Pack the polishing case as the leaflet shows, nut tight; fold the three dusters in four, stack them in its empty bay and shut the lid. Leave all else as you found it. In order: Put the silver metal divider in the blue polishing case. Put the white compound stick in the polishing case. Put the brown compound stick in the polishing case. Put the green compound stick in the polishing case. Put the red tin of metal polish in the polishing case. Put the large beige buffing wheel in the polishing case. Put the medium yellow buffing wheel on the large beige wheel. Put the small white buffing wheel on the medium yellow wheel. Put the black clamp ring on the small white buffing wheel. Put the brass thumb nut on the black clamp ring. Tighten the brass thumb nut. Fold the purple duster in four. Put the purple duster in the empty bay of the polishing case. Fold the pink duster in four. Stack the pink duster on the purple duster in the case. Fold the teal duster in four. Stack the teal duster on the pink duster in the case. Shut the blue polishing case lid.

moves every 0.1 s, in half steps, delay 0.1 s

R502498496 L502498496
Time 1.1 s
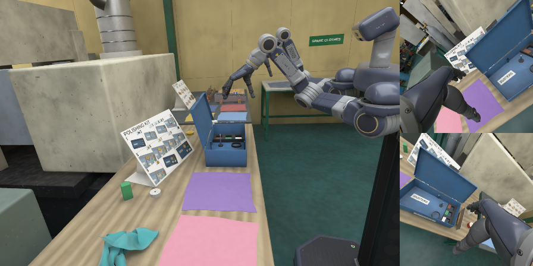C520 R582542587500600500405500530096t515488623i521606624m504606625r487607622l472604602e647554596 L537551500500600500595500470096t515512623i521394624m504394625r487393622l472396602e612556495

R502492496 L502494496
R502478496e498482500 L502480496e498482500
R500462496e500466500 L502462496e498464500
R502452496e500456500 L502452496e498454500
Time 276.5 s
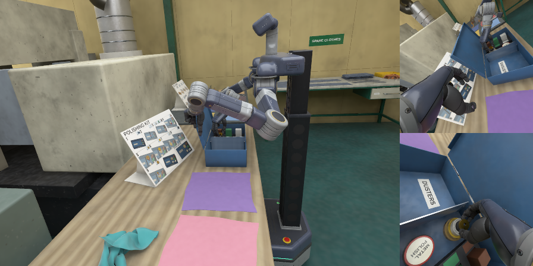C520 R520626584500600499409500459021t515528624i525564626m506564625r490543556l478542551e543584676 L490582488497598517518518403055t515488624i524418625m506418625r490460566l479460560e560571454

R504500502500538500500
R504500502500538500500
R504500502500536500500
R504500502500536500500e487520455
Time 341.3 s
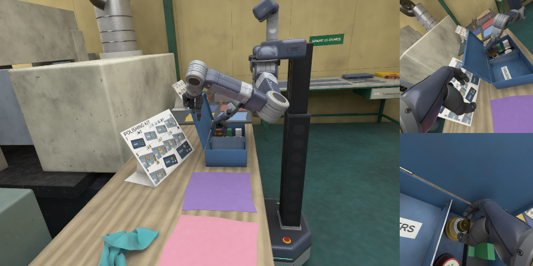C520 R520626584500600500405500533044t515518625i523577625m507576625r490541564l478540558e593607627 L490564488497598517518518403055t515488624i524418625m506418625r490460566l479460560e560553454

R502498502500442500500
R500500502498442500500r500499501
R502500502498442500500l501499501
R502498502500442500500
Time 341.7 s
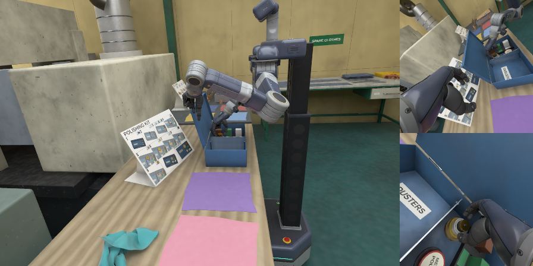C520 R520627584501600501401501488044t515518625i523577625m507576625r490540566l478540559e596606638 L490564488497598517518518403055t515488624i524418625m506418625r490460566l479460560e560553454

R502498502500440500500
R502500502498440502500
R502500502498442502500
R502500502500442500500
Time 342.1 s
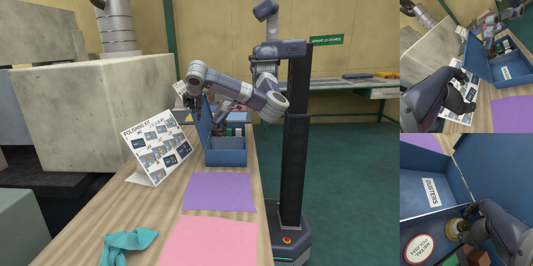C520 R520626584500600500416500446044t515518625i523577625m507576625r490540566l479539560e598605642 L490564488497598517518518403055t515488624i524418625m506418625r490460566l479460560e560553454

R502498502500440500500
R502498502500440500500
R502500500500440500500
R502500500500440500500
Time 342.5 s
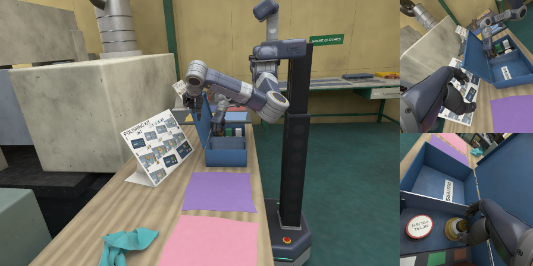C520 R520626584500600501447501415044t515518625i523577625m507576625r490540566l479539560e597606634 L490564488497598517518518403055t515488624i524418625m506418625r490460566l479460560e560553454

R502498502500440500500
R502498502500444500500e459494417
R502498502500464500500
hold
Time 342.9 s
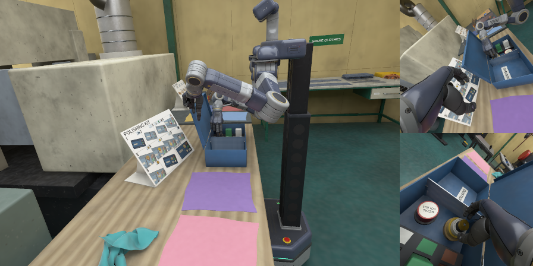C520 R520626584500600500486500401044t515518625i523577625m507576625r490540566l479539560e590606617 L490564488497598517518518403055t515488624i524418625m506418625r490460566l479460560e560553454

hold
hold
hold
R502502500t500505499i500496500m500496500
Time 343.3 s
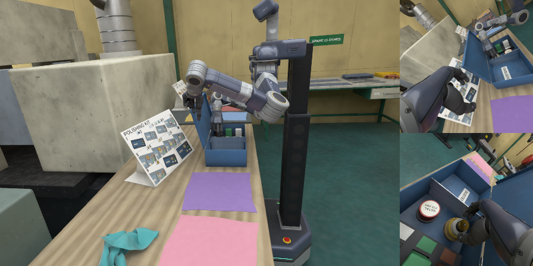C520 R520626584500600500489500401044t515518625i523577625m507576625r490540566l479539560e588606615 L490564488497598517518518403055t515488624i524418625m506418625r490460566l479460560e560553454

R502504502
Rt500505500i500496500m500496500
Rt500503500i501496500m500496500
Rt500503500i501496500m500496500
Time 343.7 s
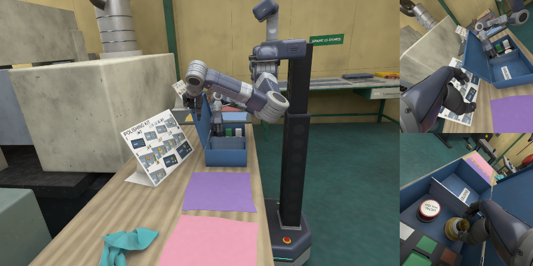C520 R520627584500600501489501401035t515523624i523572625m507572625r490540566l479539560e589606615 L490564488497598517518518403055t515488624i524418625m506418625r490460566l479460560e560553454

Rt500504500i500496500m500496500
Ri500496500m500496500
Rt500499500i500496500m500496500
Ri500496500m500496500
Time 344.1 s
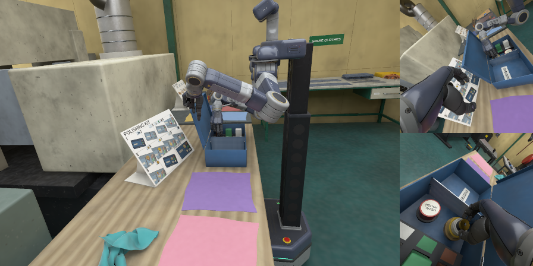C520 R520627584500600501489501401027t515525624i524567625m507567625r490540566l479539560e589606615 L490564488497598517518518403055t515488624i524418625m506418625r490460566l479460560e560553454

Ri500496500m500496500
Ri500495500m500496500
Ri500498500m499500500
Rt500505499m500498499l500500499
Rt501511498i499496498m500496498r500500497l500500498
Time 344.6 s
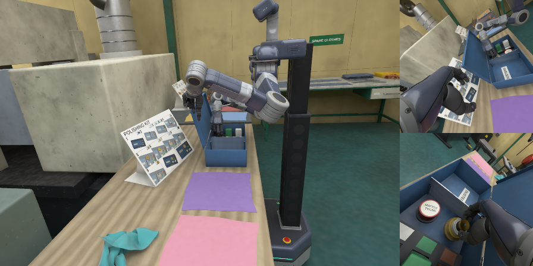C520 R520627584500600500489501401026t515523624i524563626m506564625r490540566l479539560e589606615 L490564488497598517518518403055t515488624i524418625m506418625r490460566l479460560e560553454

Rt501513497i499495498m500495498l501500497
Rt500511498r500500497
R502498500500502500500i499494498m499494498r500500497l501501497
R502498500500516500500
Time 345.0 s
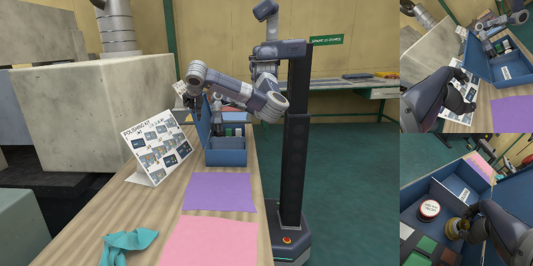C520 R520627584500600501488501401023t516526624i524564625m506564625r491540563l479539557e589606615 L490564488497598517518518403055t515488624i524418625m506418625r490460566l479460560e560553454

R502498502498530500500r500500497l500500498
R502498502498538502500t501509498i499496499m500496498r500500497l500500498
R502498502500540502500l500500498
R502498502500538500500r499501497l500501498
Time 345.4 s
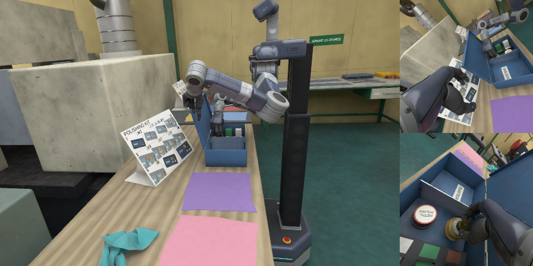C520 R520627584500600500466500406023t515526624i524563625m506563625r491540559l479539554e593607623 L490564488497598517518518403055t515488624i524418625m506418625r490460566l479460560e560553454

R502500502500538500500l500501498
R502498502500538500500
R502498502498538502500
R502498502498538502500r500502499l500501499
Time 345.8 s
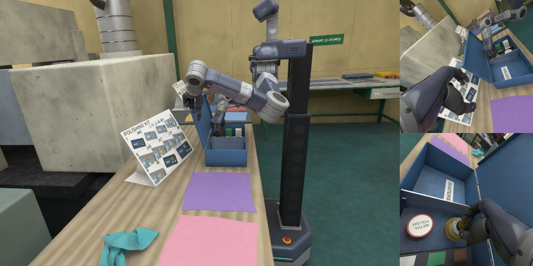C520 R520627584501600500441501419023t515526624i524563625m506564625r490541557l479541552e597607634 L490564488497598517518518403055t515488624i524418625m506418625r490460566l479460560e560553454

R502498502500540500500
R502498502500540500500
R504498502500538500500
R504498504500538500500
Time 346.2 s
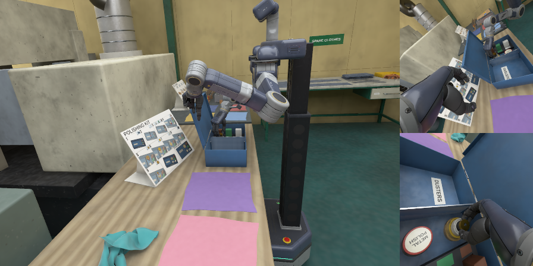C520 R520627584500600500420500440023t515526624i524563625m506564625r490542556l478541551e599605642 L490564488497598517518518403055t515488624i524418625m506418625r490460566l479460560e560553454

R502498504500538500500
R504498502500538500500
R504498502500538500500
R502498502500538500500
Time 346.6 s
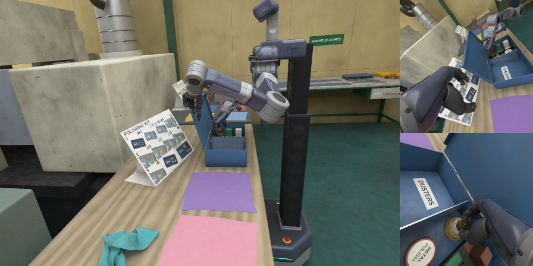C520 R520627584500600500406500465023t515526624i524564625m506564625r490542556l478541551e598605643 L490564488497598517518518403055t515488624i524418625m506418625r490460566l479460560e560553454

R504498502500540500500t502509498i499494499m500493498r500501499
R504498502500540500500t501508499i499495499m500494499
R504500502500538500500m500494498
R504500502500538500500t501508498
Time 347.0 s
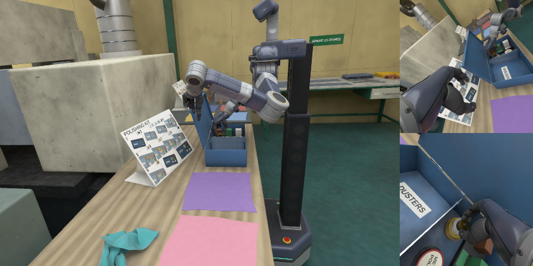C520 R520627584500600500400500494023t515526624i524564625m506564625r490543556l478542551e597606640 L490564488497598517518518403055t515488624i524418625m506418625r490460566l479460560e560553454

R504500502500538500500
R504500502500538500500
R504498502500538498500
R504498502502538498500t501509498i499494498m499494498
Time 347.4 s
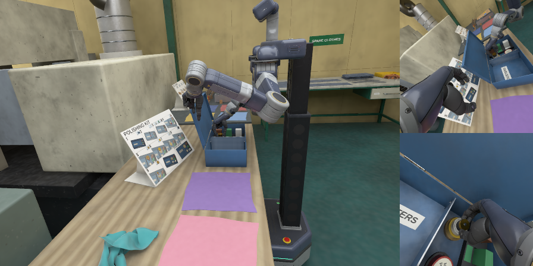C520 R520627585500600499403500523023t515526624i524564625m506564625r490543556l478542551e595607634 L490564488497598517518518403055t515488624i524418625m506418625r490460566l479460560e560553454

R504500502502538500500t501510498m499493498
R506498502500538500500t501512497i499493498m499493497
R506498502500538500500
R504500502500538500500i499492498m500492497e495496454
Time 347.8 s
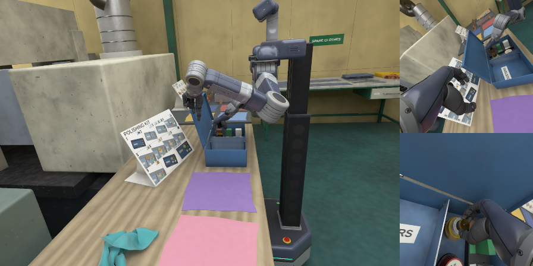C520 R521627585500600500413500550022t516527624i524564625m506564625r490543556l478542551e592607626 L490564488497598517518518403055t515488624i524418625m506418625r490460566l479460560e560553454

R504498502500538500500
R506498502500538498500t500512497
R504500502500538498500
R504500500500538500500
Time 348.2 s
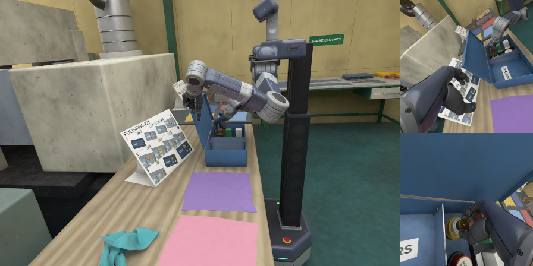C520 R521627585500600500432500573022t516527624i524564625m506564625r490543556l478542551e591606617 L490564488497598517518518403055t515488624i524418625m506418625r490460566l479460560e560553454

R504498502500538500500
R504498502500536500500
R504500500500534500500e497488458
R504500500500522498500
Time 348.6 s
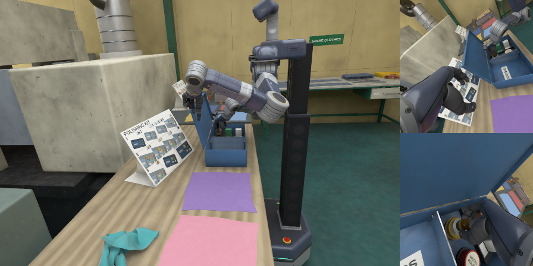C520 R521627585499600500455499589022t516527624i524563625m506564625r490543556l478542551e589604609 L490564488497598517518518403055t515488624i524418625m506418625r490460566l479460560e560553454

hold
R504498502498500500500
hold
hold
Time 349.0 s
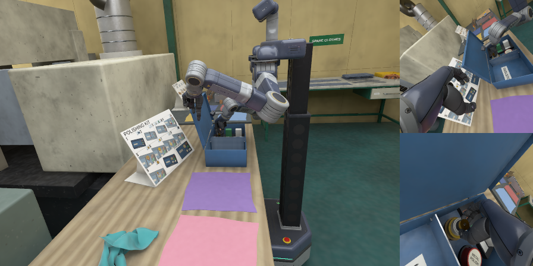C520 R521627585500600500461500592022t516527624i524563625m506564625r490543556l478542551e589603605 L490564488497598517518518403055t515488624i524418625m506418625r490460566l479460560e560553454

R504500500t500509498i499495498m500494498
R502500498t500503499i500498499m500498499
Rt500499500i500501500m500501500
R502498496t500498500i500502500m500502500
Rt500496500i500503500m500503500
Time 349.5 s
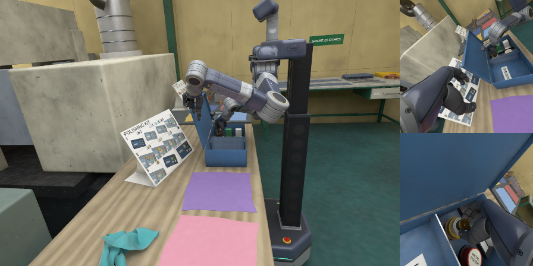C520 R521627584500600500461500592025t516526624i525565626m506565626r490543556l478542551e589603605 L490564488497598517518518403055t515488624i524418625m506418625r490460566l479460560e560553454

R500500500500496500500t500495500i500503500m500503500
R500500500500474500500t500492500i500511499m500510499r500498504l500500503
R502500502500450500500t500494500i499510500m500511499l500499503
R502500504500438500500i499507500m500507500r500498507l501498506
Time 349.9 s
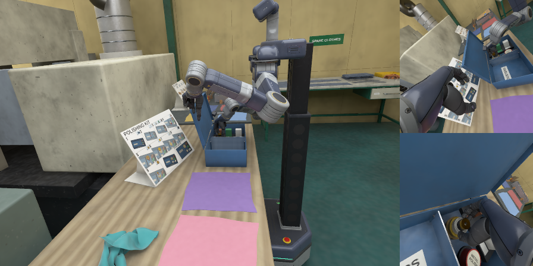C520 R520627584500600500449500586038t516520624i525573625m506573625r490542557l478541552e590604607 L490564488497598517518518403055t515488624i524418625m506418625r490460566l479460560e560553454

R502498502500436500500t499499500i499501500m500501500l500499504
R502498502500438500500r500500504l500500503
R502498500498438500500r500500502l500500502
R502500500498438500500r500500502
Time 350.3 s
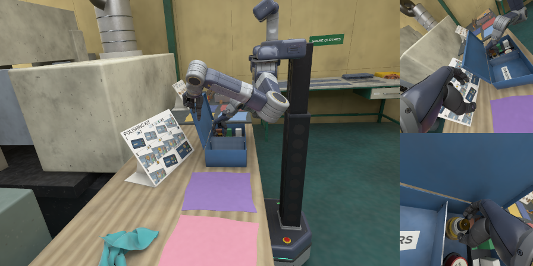C520 R521627584501600501415500553044t515517624i524576625m506576625r490541563l478540557e592607621 L490564488497598517518518403055t515488624i524418625m506418625r490460566l479460560e560553454

R502500502500438502500r500500502
R502498502500438502500l500500501
R502498502498438500500
R502500502498438500500
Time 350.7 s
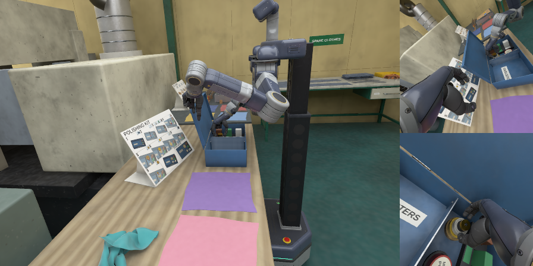C520 R521627584500600501400500508044t515518624i524576625m506576625r490541565l478540559e595607635 L490564488497598517518518403055t515488624i524418625m506418625r490460566l479460560e560553454

R502500502500438500500l501499501
R502498502500438500500
R502498502498438500500
R502500502498438502500
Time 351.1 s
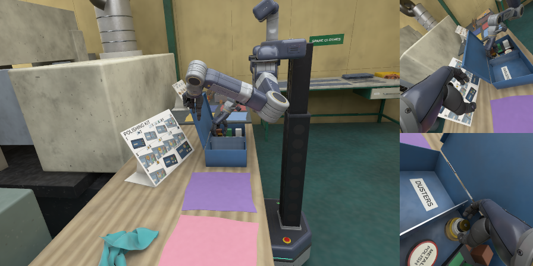C520 R521627584501600501408501461044t515518624i524576625m506576625r490541566l479539560e598605642 L490564488497598517518518403055t515488624i524418625m506418625r490460566l479460560e560553454

R502500502500436502500
R504500502500436500500
R504498502500438500500
R502498502500438500500
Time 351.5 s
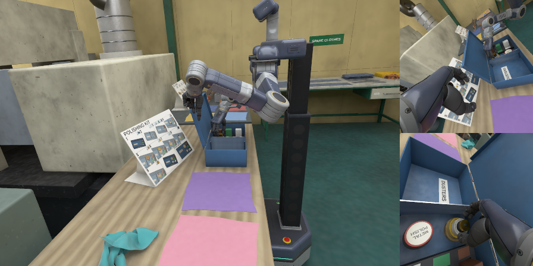C520 R521627584500600500436501423044t515518624i524576625m506576625r490541566l479539560e598606638 L490564488497598517518518403055t515488624i524418625m506418625r490460566l479460560e560553454

R502500500500436500500
R502500500500436500500
R502500502500440500500e457494415
R502498502500462500500
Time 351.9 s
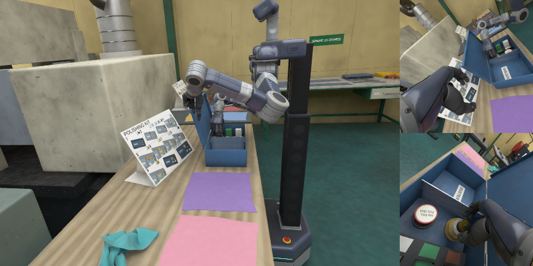C520 R520627584500600500478500403044t515518624i524576625m506576625r490541566l479539560e592607623 L490564488497598517518518403055t515488624i524418625m506418625r490460566l479460560e560553454

hold
hold
hold
hold
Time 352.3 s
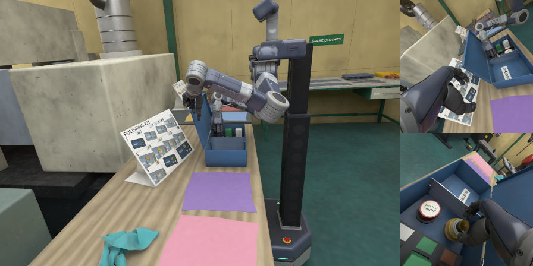C520 R521627584500600500489500401044t515518624i524576625m506576625r490541566l479539560e589606616 L490564488497598517518518403055t515488624i524418625m506418625r490460566l479460560e560553454

hold
R500500502t500504500i500496500m500496500
Rm500495500
Rt500504500i500496500
Rt500503500i500496500m500495500
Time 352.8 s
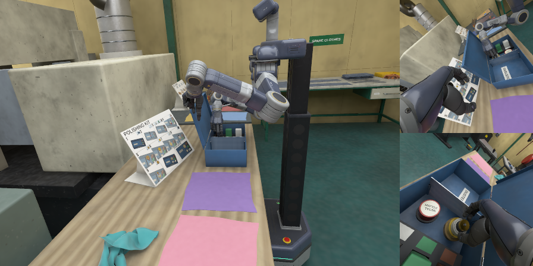C520 R520627584500600500489500401038t515520624i524573625m506573625r490541566l479539560e589606616 L490564488497598517518518403055t515488624i524418625m506418625r490460566l479460560e560553454

Rt500503500i500496500m500495500
Rt500503500i500496500
Rt500503500i500496500m500495500
Rt500503500i500496500m500495500
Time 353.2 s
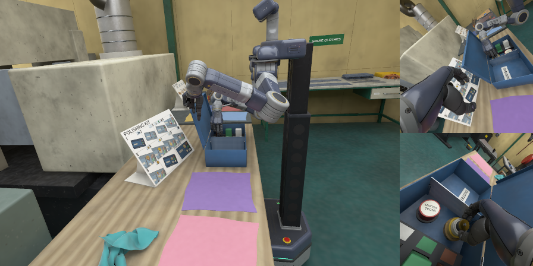C520 R520627584500600500488500401030t515523624i524569625m506568625r490541566l479539560e589606616 L490564488497598517518518403055t515488624i524418625m506418625r490460566l479460560e560553454

Rt500504500i500496500
Rt500499500i500496500m500495500
Ri500496500m500501500
Rt500502500i500499500m500499500
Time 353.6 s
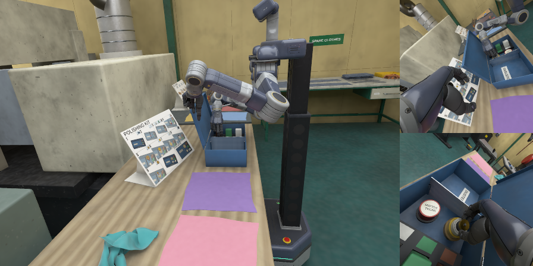C520 R520627584500600500489500401025t515524624i524564625m506563626r490541566l479539560e589606616 L490564488497598517518518403055t515488624i524418625m506418625r490460566l479460560e560553454

Rt501509498i499498499m500497498r500500499l500500499
Rt501514497i499496498m500494497r500500497l500500497
Rt501511498m500495498l501500497
Rr500500497
R502498500500502500500i499495499r500500497l501501497
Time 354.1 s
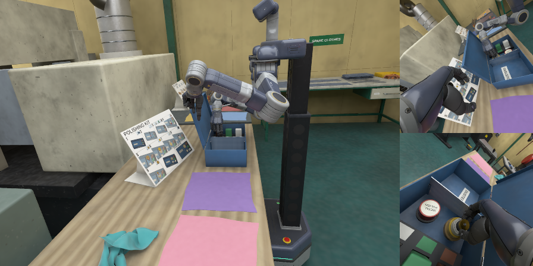C520 R520627584500600500488500401022t515526624i524564625m506563625r490541563l479539557e589606616 L490564488497598517518518403055t515488624i524418625m506418625r490460566l479460560e560553454

R502498502500516500500
R502498502498532500500t501510498r500500497
R502498502498538502500t501511497m499495498r500500497l500500498
R502498502500538502500l500500498
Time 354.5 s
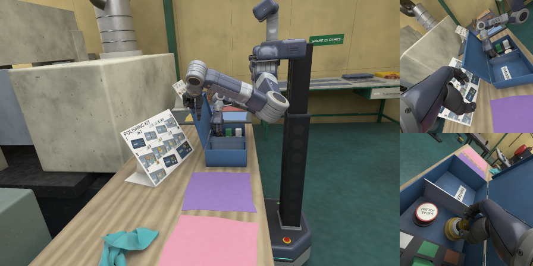C520 R520627584501600500473500404022t515526624i523564625m506563625r490541560l479540554e591606620 L490564488497598517518518403055t515488624i524418625m506418625r490460566l479460560e560553454

R502498502500538500500r499501497l500500498
R502500502500538500500
R502498502500538500500
R502498502500538500500i500494498r500501499l500501499
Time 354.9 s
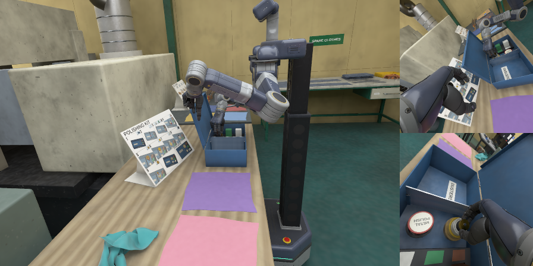C520 R520627584500600500447500415022t515527624i523564625m506563625r490541557l479540552e596607632 L490564488497598517518518403055t515488624i524418625m506418625r490460566l479460560e560553454

R502498502500538502500
R502498502500540502500
R502498502498540500500r500501499l500501499
R502498502498538500500
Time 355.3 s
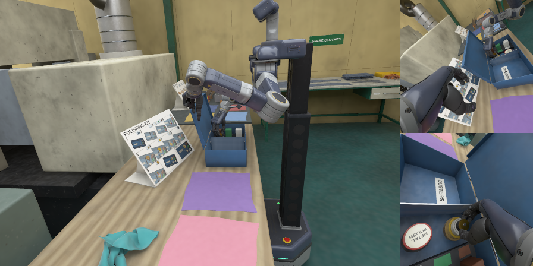C520 R520627584500600500424500434022t514527624i524564625m506563625r490542556l478541551e599606640 L490564488497598517518518403055t515488624i524418625m506418625r490460566l479460560e560553454

R502498502500538500500
R502498500500538500500
R504498500500538500500
R504498502500538500500
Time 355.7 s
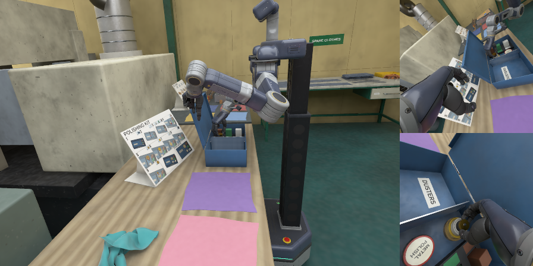C520 R520627584500600500409500458022t514526624i524563625m506562625r490543556l478542551e599605643 L490564488497598517518518403055t515488624i524418625m506418625r490460566l479460560e560553454

R502498502500538500500t502512497m500495498
R504498502500540500500m500494498
R504498500500540500500
R502498500500538500500t503512497i498494498
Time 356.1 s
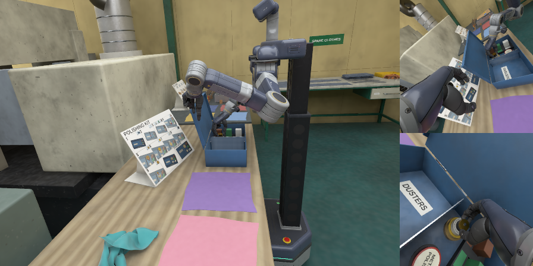C520 R520627585500600500401500487022t514527624i524564625m506563625r490543556l478542551e598605641 L490564488497598517518518403055t515488624i524418625m506418625r490460566l479460560e560553454

R502498502500538500500
R504498502500538500500t505513497i498494498m500493497
R504498502500538498500
R504498502500538498500t506513497
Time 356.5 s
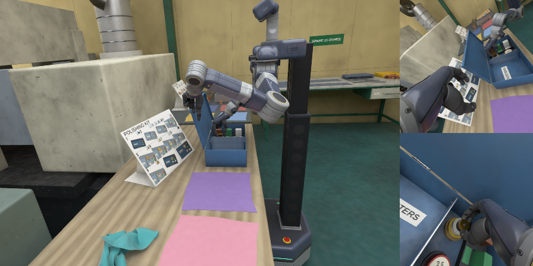C520 R520627585500600500401500515022t512527624i524563625m506563625r490543556l478542551e595606636 L490564488497598517518518403055t515488624i524418625m506418625r490460566l479460560e560553454

R504500502500540500500t507513497m500492497
R504498502500540500500
R504498502502538498500
R504500504502538498500
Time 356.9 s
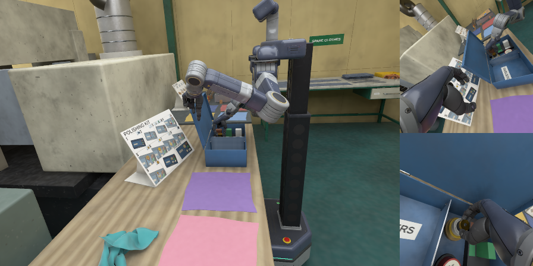C520 R520627584500600499410500543022t514527624i524563625m507565626r490543556l478542551e593607629 L490564488497598517518518403055t515488624i524418625m506418625r490460566l479460560e560553454

R506500504500540500500m499489496e495498456
R506500504500540500500
R506500504500540498500
R506500504500540498500
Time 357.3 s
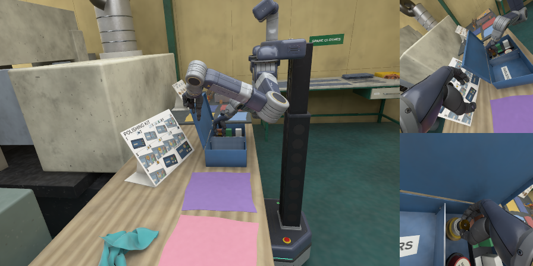C520 R520627584500600500426500567022t513527624i524564625m506564626r490543556l478542551e591607620 L490564488497598517518518403055t515488624i524418625m506418625r490460566l479460560e560553454

R504500500500538500500
R502500500500538500500
R502500500500538498500
R502500500500536498500t509513497i499493498m499492496e497486454
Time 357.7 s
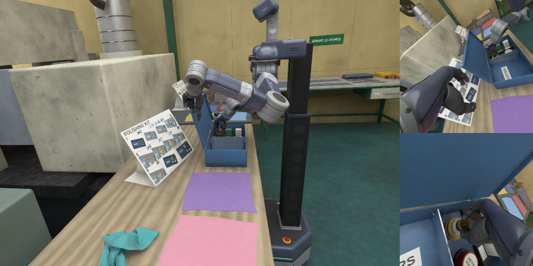C520 R521627585500600500448500586021t511527624i524564625m506563625r490543556l478542551e589605611 L490564488497598517518518403055t515488624i524418625m506418625r490460566l479460560e560553454

R502500500500522500500
R504500500500508500500
Rt512513497m500493497
hold
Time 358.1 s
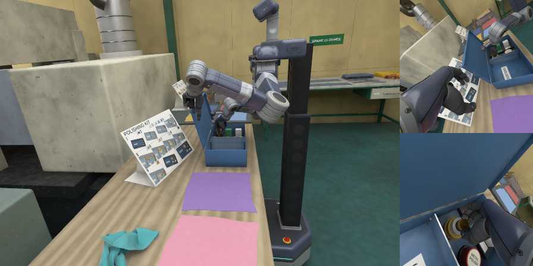C520 R521627585500600500460500592020t511528624i525564625m505562624r490543556l478542551e589603606 L490564488497598517518518403055t515488624i524418625m506418625r490460566l479460560e560553454

Rt509509498i498494499m500495499
R498500498t503503500i499498500m500498500
Rt500499500i500501500m500501500
R496502498t500498500i500502499m500502499
R496502498t501497500i500503500m500503500
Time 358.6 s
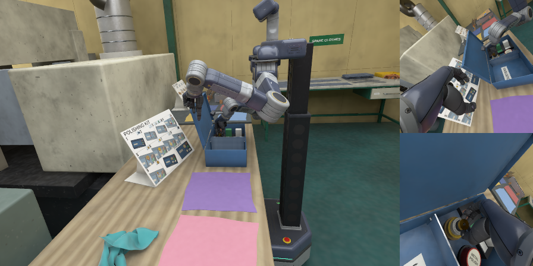C520 R521627585500600500460500592023t510527624i525565625m505563625r490543556l478542551e589603605 L490564488497598517518518403055t515488624i524418625m506418625r490460566l479460560e560553454

Rt501496500i500504500m500504500
R500500500500496502500t503491500i500509500m500511500r500500503l500499504
R502500500500476502500t503493500m501513499r500499504l500499503
R504500502500456500500i499506500m501508500r500498507l501498506
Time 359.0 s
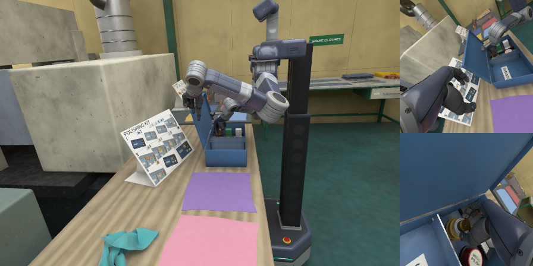C520 R520627584500600500457500590037t512520624i525572625m505572625r490542557l478541552e589603605 L490564488497598517518518403055t515488624i524418625m506418625r490460566l479460560e560553454

R504498504500446500500t502499501r500499504l500499503
R502498502500444500500m500499501r500500504
R502500500500444500500r500500502l500500502
R502500500498444500500r500500502
